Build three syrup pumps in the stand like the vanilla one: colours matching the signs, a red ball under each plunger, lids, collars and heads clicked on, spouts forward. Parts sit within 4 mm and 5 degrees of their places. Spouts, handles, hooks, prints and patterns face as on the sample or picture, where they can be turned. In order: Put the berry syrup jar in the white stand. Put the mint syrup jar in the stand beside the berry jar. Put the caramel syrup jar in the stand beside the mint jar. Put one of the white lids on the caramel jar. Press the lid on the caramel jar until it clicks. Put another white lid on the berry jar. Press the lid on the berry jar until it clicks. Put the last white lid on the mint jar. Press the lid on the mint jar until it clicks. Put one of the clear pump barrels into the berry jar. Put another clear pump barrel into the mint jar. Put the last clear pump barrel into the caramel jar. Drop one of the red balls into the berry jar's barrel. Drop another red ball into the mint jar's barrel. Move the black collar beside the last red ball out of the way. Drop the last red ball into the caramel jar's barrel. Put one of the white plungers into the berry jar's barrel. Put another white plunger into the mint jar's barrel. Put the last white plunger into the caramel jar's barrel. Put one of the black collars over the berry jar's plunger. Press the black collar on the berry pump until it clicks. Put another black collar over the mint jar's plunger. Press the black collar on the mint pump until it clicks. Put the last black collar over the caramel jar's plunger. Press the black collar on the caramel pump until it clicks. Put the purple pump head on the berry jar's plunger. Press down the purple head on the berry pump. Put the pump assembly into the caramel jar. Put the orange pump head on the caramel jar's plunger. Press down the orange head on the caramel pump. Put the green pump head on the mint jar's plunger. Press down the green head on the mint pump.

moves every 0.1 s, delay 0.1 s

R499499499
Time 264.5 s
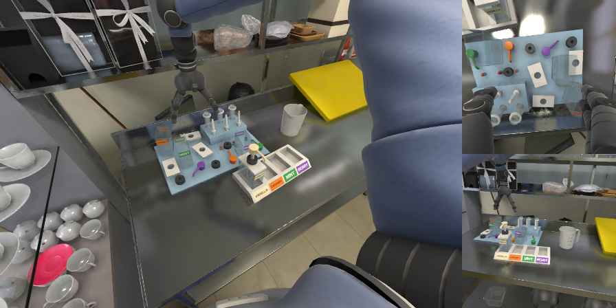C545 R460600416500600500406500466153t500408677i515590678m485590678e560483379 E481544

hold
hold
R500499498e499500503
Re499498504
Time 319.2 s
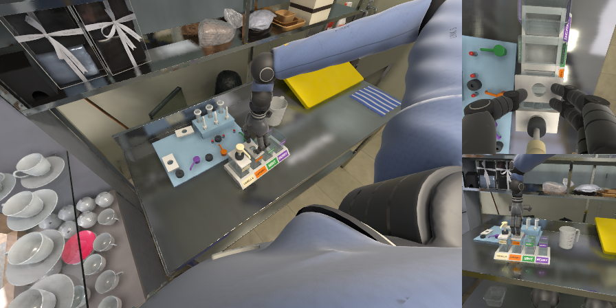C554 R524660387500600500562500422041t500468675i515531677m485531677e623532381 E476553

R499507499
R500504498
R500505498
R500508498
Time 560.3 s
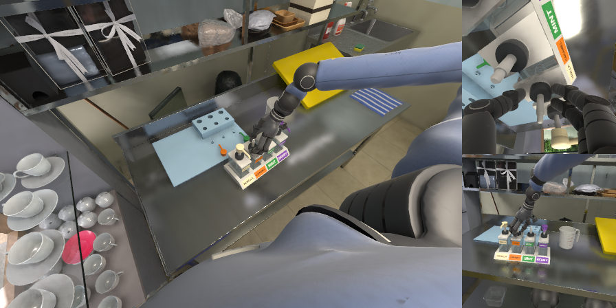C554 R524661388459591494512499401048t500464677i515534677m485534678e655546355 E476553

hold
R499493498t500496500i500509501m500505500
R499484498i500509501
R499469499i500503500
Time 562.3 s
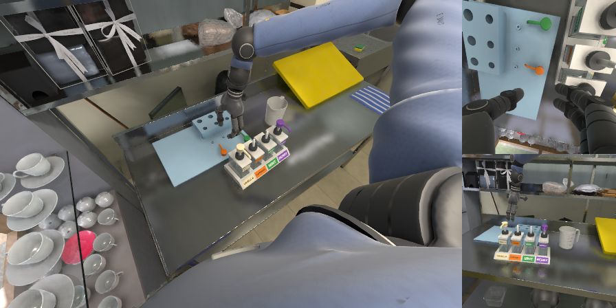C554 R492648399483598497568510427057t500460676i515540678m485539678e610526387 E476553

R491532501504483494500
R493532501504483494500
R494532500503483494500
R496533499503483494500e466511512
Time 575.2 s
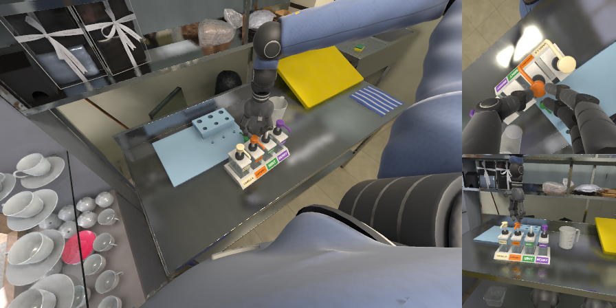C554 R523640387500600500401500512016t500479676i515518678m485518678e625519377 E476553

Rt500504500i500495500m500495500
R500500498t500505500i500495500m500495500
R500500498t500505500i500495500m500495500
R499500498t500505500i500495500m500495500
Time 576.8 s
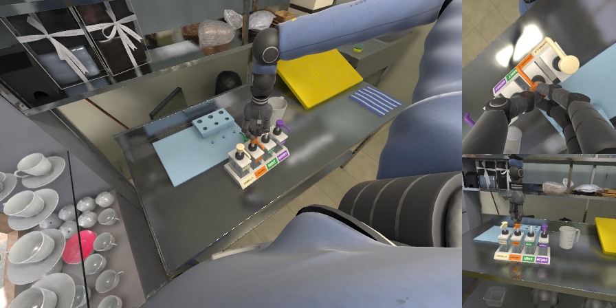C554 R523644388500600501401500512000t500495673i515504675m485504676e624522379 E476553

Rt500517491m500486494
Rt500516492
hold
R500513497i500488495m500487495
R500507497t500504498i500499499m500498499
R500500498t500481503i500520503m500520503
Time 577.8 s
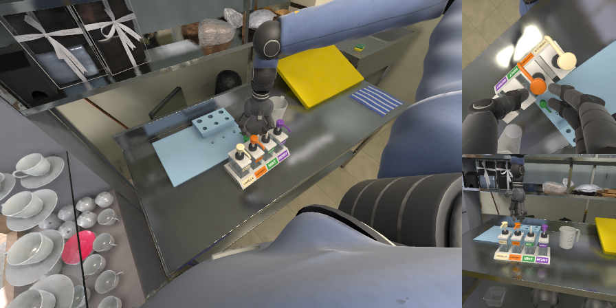C554 R523639389500600500401500512041t500467676i515529678m485531678e625519377 E476553

R497511532500496499500i500508500
R496524541500492499500
R496532544501489500500e486513512
R496535543501488500500e484513513
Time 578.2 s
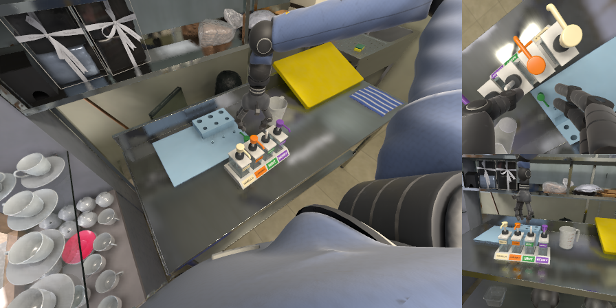C554 R522645403500600499400500504057t500460676i515539678m485539678e621521380 E476553

R498537539501489500500e484516513
R497540536501489500500e482519514
R497545531502488501500e482522513
R497547526502488501500
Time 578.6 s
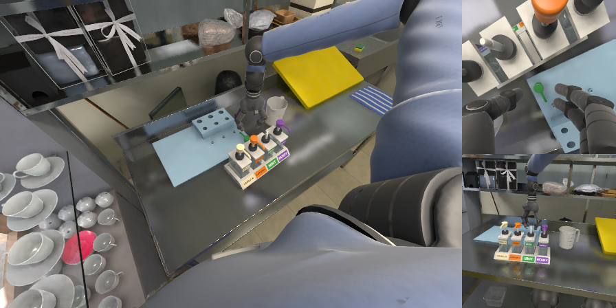C554 R521662420501600499401500488057t500460676i515539678m485539678e613526386 E476553

R499545517502492500500e492536509
R500539508501496500500e500542505
R500527502e505536501
R500516499e503522500
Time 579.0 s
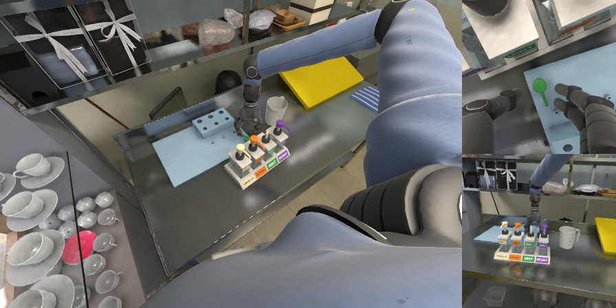C554 R521680426501600499403500478057t500460676i515539678m485539678e608539389 E476553

R499506498e501512500
R499501498
hold
hold
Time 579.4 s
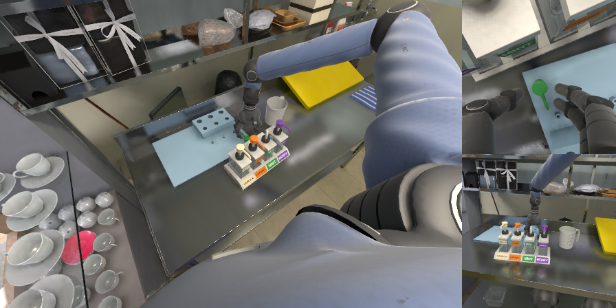C554 R521683426500600500403500478057t500460676i515539678m485539678e609545390 E476553

hold
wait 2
R499504498500501500500t500505500i500495500m500495500
R499509498500503500500
R500514498m500495500
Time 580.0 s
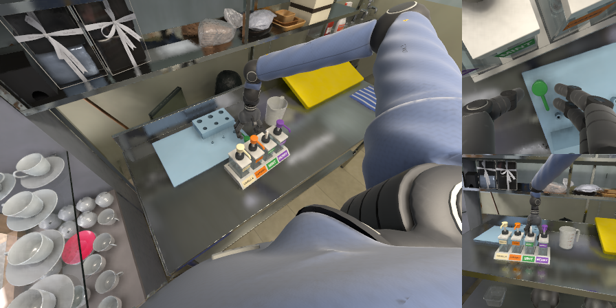C554 R521685426500600500402500479053t500462676i515537678m485537678e609545390 E476553

R500516498501502500500t500505500i500495500m500495500
R499513498t500505500i500495500m500495500
R499508498m500495500
R500504498t500505500i500496500m500495500
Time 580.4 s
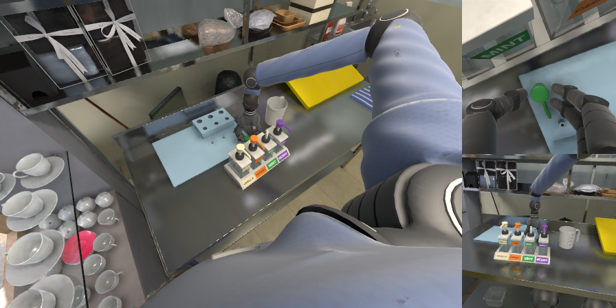C554 R520691426500600500402500481041t500468676i515531678m485531678e608549390 E476553

R500502498t500504500i500496500m500495500
Rt500504500i500496500m500495500
R499499499t500504500i500496500m500495500
Rt500504500i500496500m500495500
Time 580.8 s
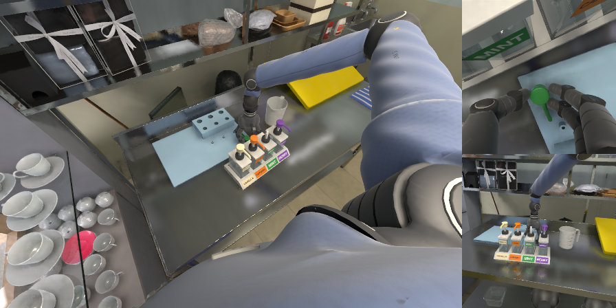C554 R521692426500600500402500481032t500472676i515527678m485526678e607550390 E476553

Rt500499500i500496500m500499500
Rt500499500i500496500
R500499499t500502499i500499500m500498499
Rt500507499i500499500m500496499
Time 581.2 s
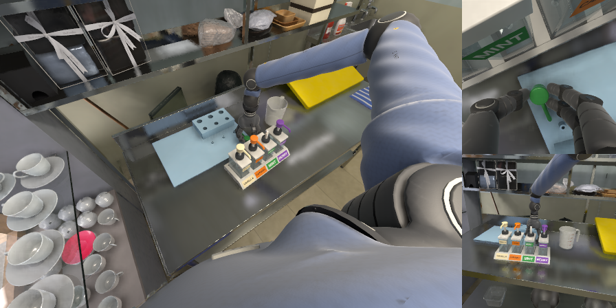C554 R520692426500600500402500481030t500472677i515523678m485524678e607550390 E476553

Rt500508498i500499499m500495499
R499497499i500498499
R499495498i500496499
R499487498
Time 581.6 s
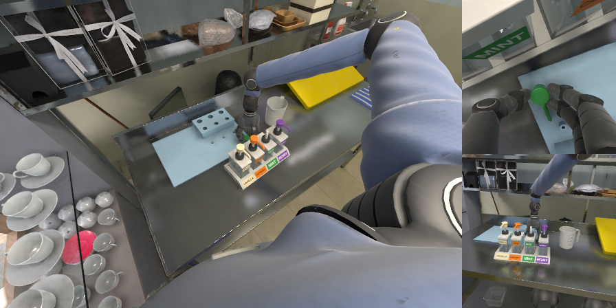C554 R521692426500600500402500481028t500474676i515524678m485525678e607550390 E476553

R500476498t500505499m500494498
R500462498e508481496
R500451497e508477495
R501448496t500506498e509476494
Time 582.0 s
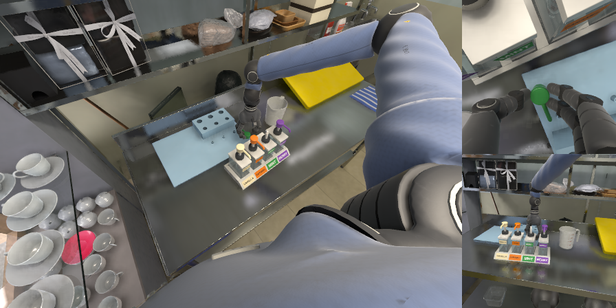C554 R521681425500600501402500481028t500474677i515524678m485524678e610546389 E476553

R502454495t500507497i500496498m500494498e511480493
R502462496499495500500t500508497i500495498m500493498
R501473496499488499500
R501481497500483499500
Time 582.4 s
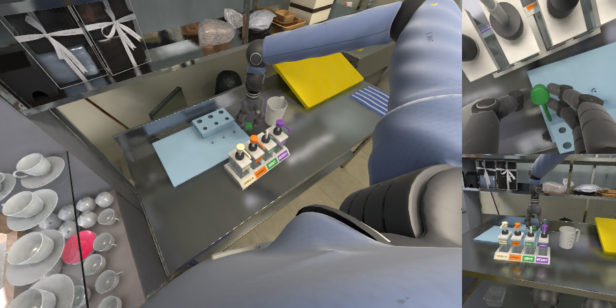C554 R522663424499600500403499476027t500474676i515524678m485524678e615536386 E476553

R501486497500481499500
R501488496500480500500
R500488496500480500500e502494498
R501489496500480500500e501492498
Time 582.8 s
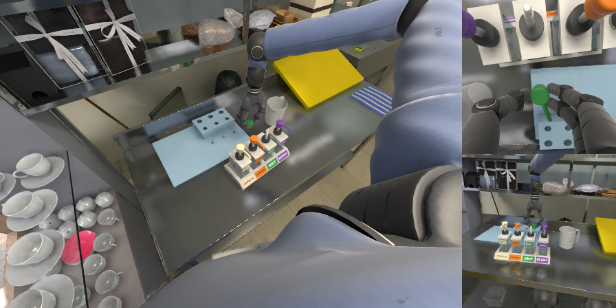C554 R522659424500600501411500454027t500474676i515524678m485524678e616533385 E476553

R501489496500481499500
R501488497500481499500
R501489497500481500500
R501489496500480500500
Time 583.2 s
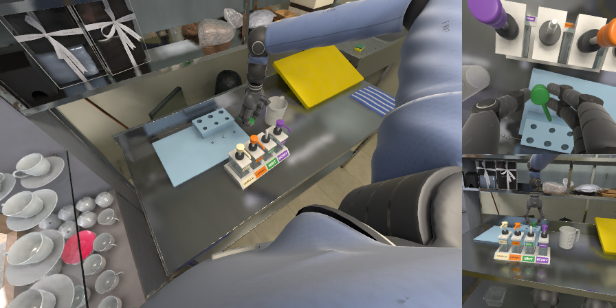C554 R523654423500600500430500428027t500474676i515524678m485524678e617529384 E476553

R501489495500480500500
R501488495500480500500e501494498
R501489495500481500500e501494498
R501489496500481499500e502493498
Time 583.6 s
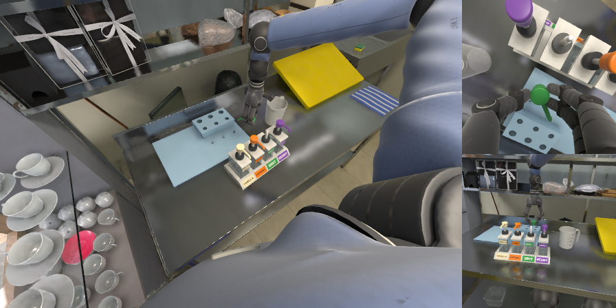C554 R524650421500600500454500411027t500474676i515524678m485524678e618527383 E476553

R502489496500481499500e504494497
R502489495500480500500e505495496
R502490495500480500500
R502490494500481500500
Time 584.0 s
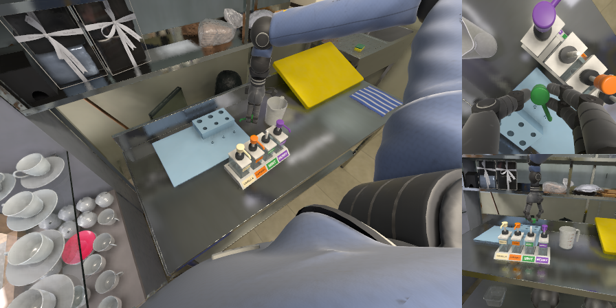C554 R525646420500600500480500402027t500474676i515524678m485524678e619524382 E476553

R502490494500481500500
R503490494500481500500
R503490494500480499500
R503490493500480499500e505494496
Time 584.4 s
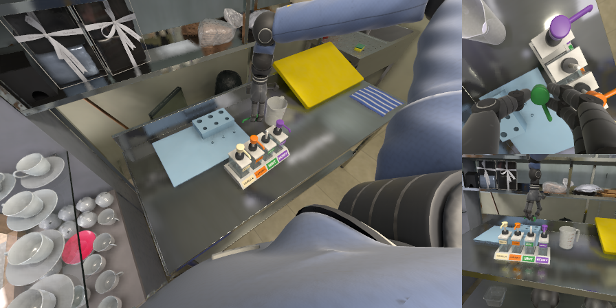C554 R526643418500600500508500400027t500474676i515524678m485524678e622522380 E476553

R502490493500480500500e504494496
R503491493500481500500
R504491493500481500500
R504492492500481500500
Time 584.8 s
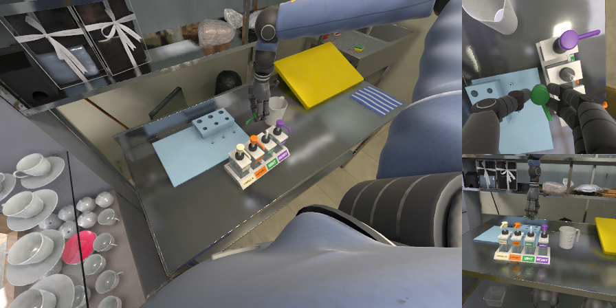C554 R528639416500600500536500407027t500474676i515524678m485524678e623520378 E476553

R503492492500481500500
R504492492500480499500
R504493492500480499500e504496496
R504493492500481500500e507496494
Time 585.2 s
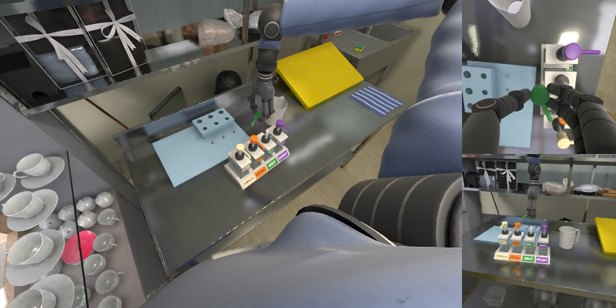C554 R529637414500600500558500419027t500474676i515524678m485524678e626519376 E476553

R504494491500481500500
R505494491500480500500
R505494491500480500500
R505494491500481500500
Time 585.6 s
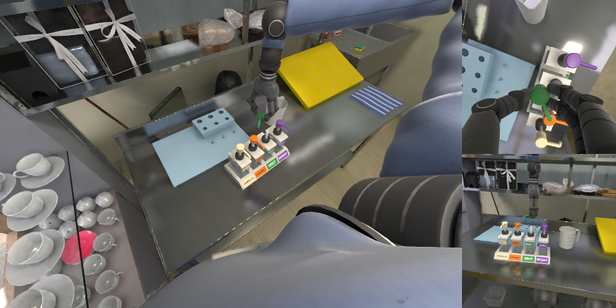C554 R532635411500600500581500441027t500474676i515524678m485524678e628517374 E476553

R504494490500481499500
R504495491500481499500e507498495
R504495491500480500500e507498494
R505495491500480500500
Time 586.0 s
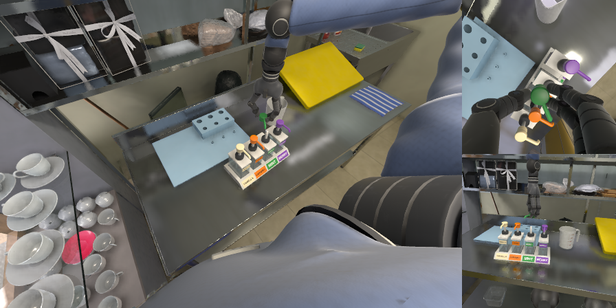C554 R534633407500600500594500466027t500474676i515524678m485524678e631517372 E476553

R506496490500481500500
R505497490500481500500
R505498490500481500500
R505499490500480499500
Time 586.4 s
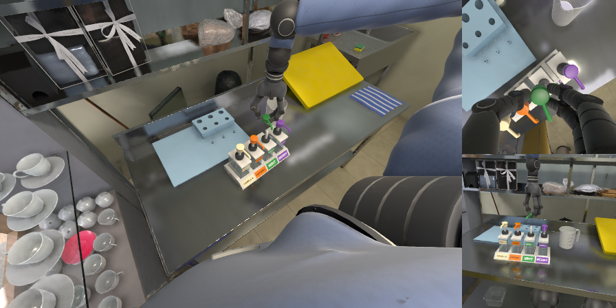C554 R536632404500600500600500494027t500474676i515524678m485524678e634517370 E476553

R506501489500480499500e509502494
R506507489500483500500e508504494
R505516491500489500500
R503520494500494500500t500506499i500496499
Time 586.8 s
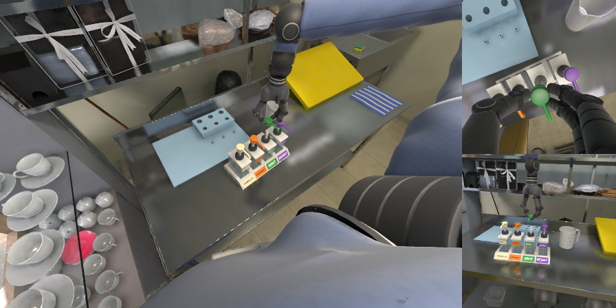C554 R539634400500600500598500520027t500474676i515524678m485524678e637518368 E476553

R501516497t500505499i500497499m500494498
R499509499
R499503498500500500500
hold
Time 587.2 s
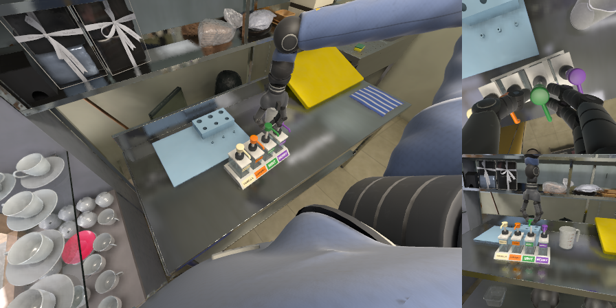C554 R539641399500600500597500523028t500474677i515524678m485524678e637521368 E476553

R499498498
hold
hold
hold
hold
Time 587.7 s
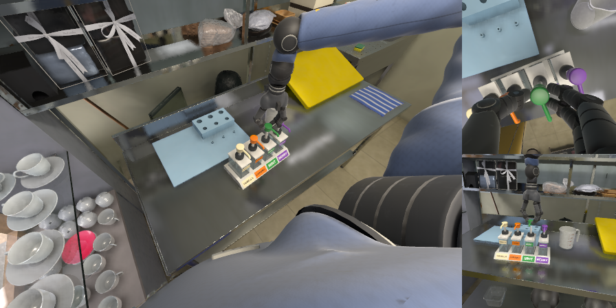C554 R539641399500600500597500523028t500474677i515524678m485524678e637521369 E476553

R500502498t500508497i500495498m500493498
R501505498t500510497i500494498m500492498
R501508499500499500500
R500508499
R499509499
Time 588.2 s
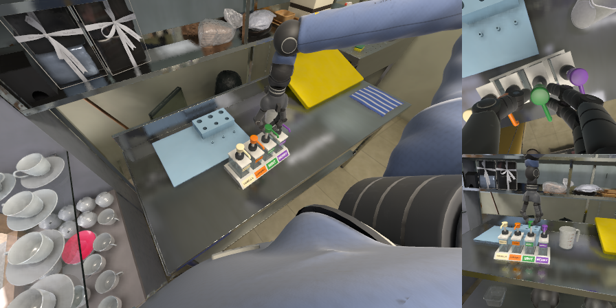C554 R540643400500600500597500524027t500474676i515523677m485524678e637522369 E476553

R499508498
R500506498i500493498m500491497
R500504498
R500503499t500511496m500490497
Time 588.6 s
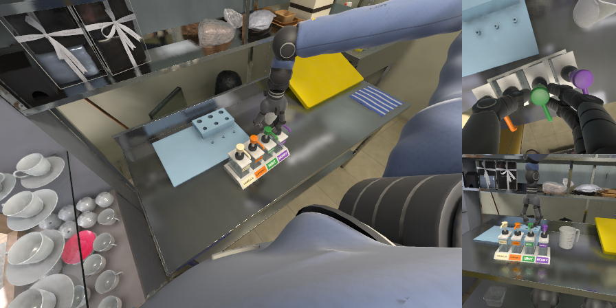C554 R540647400500600500597500524027t500474676i515523677m485524678e637524370 E476553

Rt500513496i500492498m500489497
Ri500491498
R499501498
hold
